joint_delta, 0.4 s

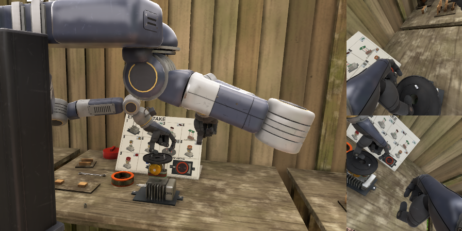R joints 80 74 -92 128 55 -68 36, 407 -226 264, 0 0 -100, 97 24 0, 4, tips 18 32 104, 19 60 105, 6 43 73, -10 40 65, -22 39 58. L joints 26 55 -84 92 43 -59 41, 487 -46 179, -11 -21 -97, -88 48 0, 35, tips 15 -13 110, 15 -80 110, 6 -45 63, -10 -43 56, -22 -42 51. Torso joints 746. Base. Camera -460 -522 533, 89 41 -18, 43 -90 3

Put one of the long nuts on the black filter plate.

R380445416515406525508508t500495503i499507503m500500501r500500501l500500501 L641520502638495398538498t500499499i500500500m500501510r500503508l501502506 B500500500
